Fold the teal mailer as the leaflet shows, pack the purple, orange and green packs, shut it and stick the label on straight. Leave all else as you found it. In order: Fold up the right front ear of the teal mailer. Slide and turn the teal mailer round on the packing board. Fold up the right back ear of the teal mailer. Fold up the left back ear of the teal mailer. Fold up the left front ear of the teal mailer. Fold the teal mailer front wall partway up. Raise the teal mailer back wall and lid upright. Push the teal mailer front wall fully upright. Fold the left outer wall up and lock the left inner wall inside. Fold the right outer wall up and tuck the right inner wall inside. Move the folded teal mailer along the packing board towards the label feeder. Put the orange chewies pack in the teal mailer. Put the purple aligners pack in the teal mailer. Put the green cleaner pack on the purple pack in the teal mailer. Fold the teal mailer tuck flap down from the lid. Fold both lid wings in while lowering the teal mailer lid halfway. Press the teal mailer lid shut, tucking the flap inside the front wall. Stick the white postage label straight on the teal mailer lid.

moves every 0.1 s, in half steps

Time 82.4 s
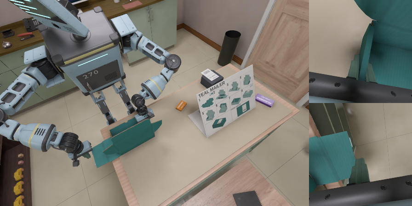C552 R381723325500600499413500451000e317628334 L473726367523587457413500452009e515657440

hold
hold
L503540497498500499510
L503538497498500499506
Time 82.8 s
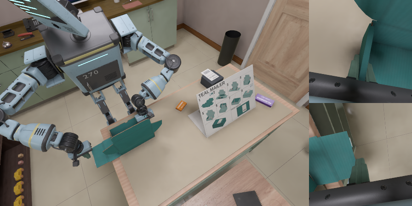C552 R381723325500600499413500451000e317628334 L472727366523587457412500452014e515658440

hold
L505534497
hold
L507536496
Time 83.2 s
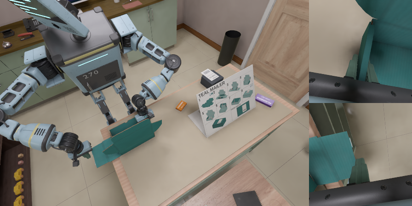C552 R381723325500600499413500451000e317628334 L472727367521588458412498452015e515658441

L507538496
hold
hold
L507538496
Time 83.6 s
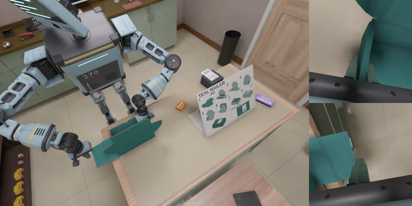C552 R381723325500600499413500451000e317628334 L472727367521588458412498452015e515658441

L507538496496498493485
hold
hold
L505538495
hold
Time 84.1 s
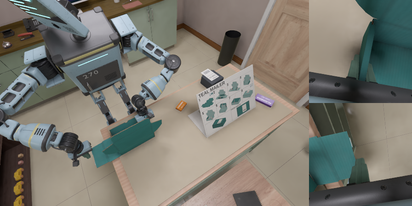C552 R381723325500600499413500451000e317628334 L472727367523588459412500452009e514658440

hold
R503530495
R503558495
R501570498
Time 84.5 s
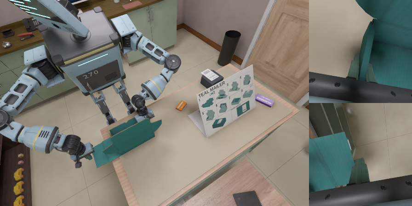C552 R381730325500600499413500451000e319631334 L472727367523588459412500452009e514658440

R503562497
R501538498
hold
hold
hold
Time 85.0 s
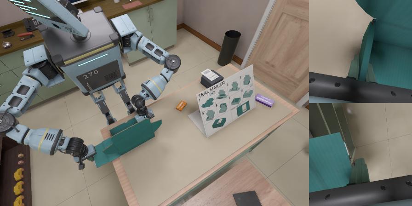C552 R381737325500600499413500451000e321636334 L472727367523588459412500452009e514658440

hold
R503504495
R504504493
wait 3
R504502499
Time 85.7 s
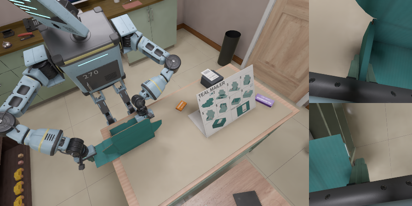C552 R382737325500600499413500451000e321636334 L472727367523588459412500452009e514658440

R511502503
R514500505
R511502501
R508502500
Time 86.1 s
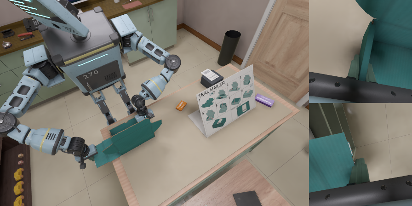C552 R383737325500600499413499451000e322636334 L472727367523588459412500452009e514658440

R506502498
hold
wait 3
R508490498501500489500
R512480497501500479500
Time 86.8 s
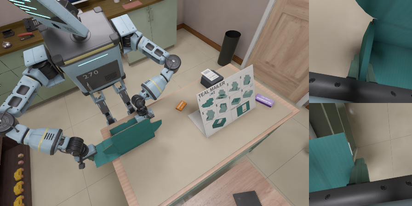C552 R383735326505600500413504452000e321636334 L472727367523588459412500452009e514658440

R514476498499502473500
R516474498500502469500
R521472501500502467500
R523472502499504465500
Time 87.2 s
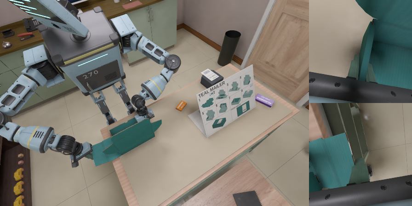C552 R386729326527596499415524453000e309635337 L472727367523588459412500452009e514658440

R528470505500504467500
R531470506500504469500
R532472510501504473500
R532476512503504479500
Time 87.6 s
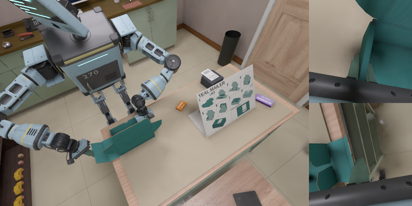C552 R391722329547588498420542456000e301635341 L472727367523588459412500452009e514658440

R529478515
R525478518499500498510
R533466522501500498500
R541456524503500495525e514484490
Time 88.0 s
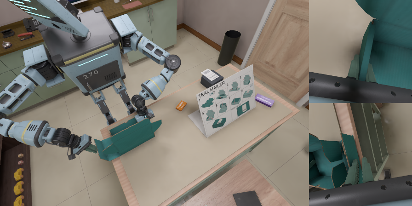C552 R397715333551586498422545457016e301635341 L472727367523588459412500452009e514658440

R548460527503498495500
R548472525501498498520
R545482523502500499500
R545494521502500499514
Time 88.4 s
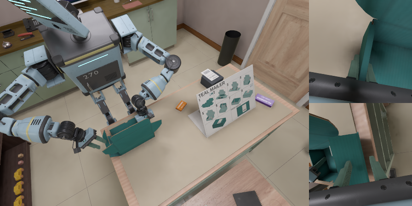C552 R406709338552585499423547457050e306633338 L472727367523588459412500452009e515658440

R552502526
R557506527
R539506517e540504487
R516506504
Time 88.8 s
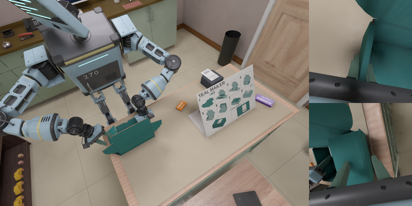C552 R415709343552585499423547457053e316635335 L472727367523588459412500452009e514658440

hold
hold
R531512506498500507500
R556520516495500512500
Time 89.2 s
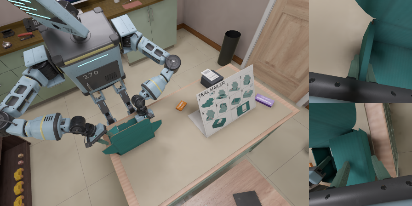C552 R419711345550587498422544456053e319635334 L472727367523588459412500452009e515658440

R549526514490500519500
R524530504486500526497
R510532499485500531500e577492494
R506534498483502531500e576492497
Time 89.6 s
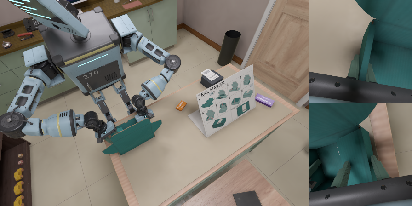C552 R423716346532594488415523453050e336636332 L472727367523588459412500452009e514658440

R505530495483502521500
R506526490483502513496 L505540495
R507522486484502508500
R510522483483500506495
